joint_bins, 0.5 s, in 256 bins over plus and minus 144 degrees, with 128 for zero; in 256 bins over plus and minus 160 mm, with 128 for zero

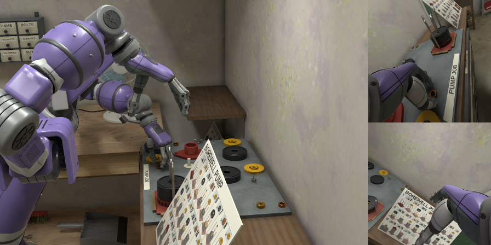R joints 36 122 50 113 118 -88 45, 378 -243 393, 0 0 -100, 100 0 0, 96, tips 15 -12 123, 21 106 124, 4 106 125, -13 107 122. L joints 110 95 -83 132 95 -47 -15, 392 270 35, 0 0 -100, -67 75 0, 31, tips 15 -24 124, 24 -69 125, 6 -70 125, -10 -40 66. Torso joints 298. Base. Camera 344 -1233 707, 9 94 -33, 99 -10 -3

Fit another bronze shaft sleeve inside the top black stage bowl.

128 128 128 128 128 128 128 255 128 128 128 128 128 128 128 128 128 128 128 128 127 128 127 128 127 129 128 65 128 124 128 128 132 128 128 132 128 128 128 128 128 128 128 128
